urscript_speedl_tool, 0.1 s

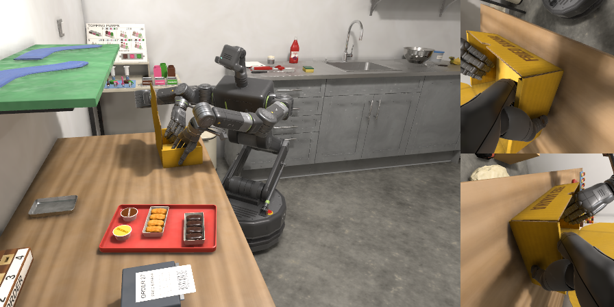R -261 565 1398, -60 77 -21, 43 9 -90, 4, tips 17 52 120, 20 72 125, 4 70 125, -13 68 121, -27 87 110. L -183 570 1163, -51 78 -36, 11 -35 -93, 3, tips 21 -44 123, 21 -64 125, 4 -59 124, -12 -55 121, -27 -58 109. Base. Camera 595, 1 42 91, 100 -2 0

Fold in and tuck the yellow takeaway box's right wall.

speedl(in_tool([-0.016, 0.009, -0.013, 0.00, 0.00, 0.00]), a=5) # right
rq_move(247) # right
set_thumb([0.000, -0.031, 0.015]) # right
set_index([0.000, 0.031, 0.005]) # right
set_middle([-0.001, 0.021, 0.005]) # right
set_ring([0.000, 0.010, 0.000]) # right
set_little([0.000, 0.000, 0.000]) # right
speedl(in_tool([-0.007, 0.001, -0.012, 0.00, 0.00, 0.00]), a=5) # left
rq_move(254) # left
set_thumb([0.005, 0.061, 0.025]) # left
set_index([0.000, -0.025, 0.004]) # left
set_middle([0.000, -0.015, 0.005]) # left
set_ring([0.000, 0.000, 0.000]) # left
set_little([0.000, 0.000, 0.000]) # left
set_base([0.000, 0.000, 0.00])
